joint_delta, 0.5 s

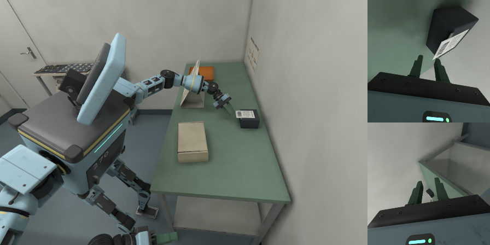R joints 89 72 -73 129 -129 30 -46, 514 -201 158, 65 58 -49, -51 -14 -85, 30. L joints 94 80 -84 66 -36 40 -133, 572 607 86, 72 -34 -61, 69 18 70, 30. Torso joints 402. Base. Camera 673 -339 802, -33 69 -64, 93 37 -8

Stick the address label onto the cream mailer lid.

L509427518366502564469500 B500500500
